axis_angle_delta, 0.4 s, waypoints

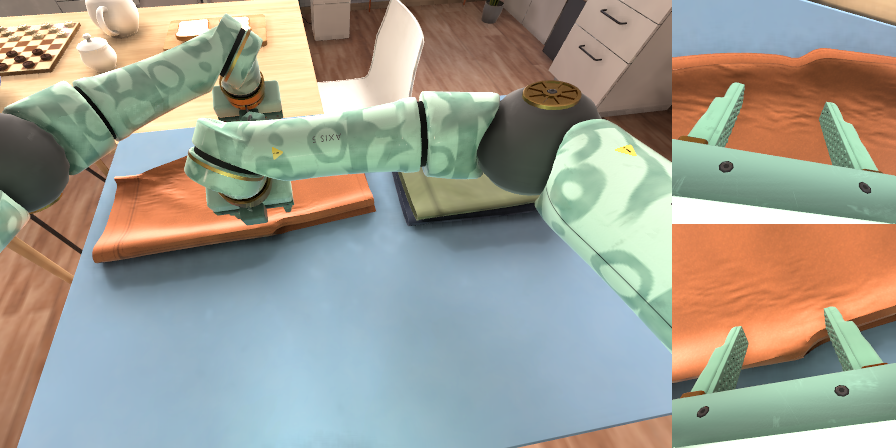R 516 123 46, 39 5 -92, 17 -99 1, 70. L 711 157 48, 34 6 -94, 17 -99 0, 70. Base. Head 0 55. Camera 186 0 473, 57 0 -82, 0 -100 0

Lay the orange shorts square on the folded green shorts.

right position: 0.9 0.1 -2.5; rotation: -0.10 0.00 0.99 0.4
left position: 0.9 0.2 -2.7; rotation: -0.05 -0.99 0.14 0.1
base: 0.0 0.0 0.0
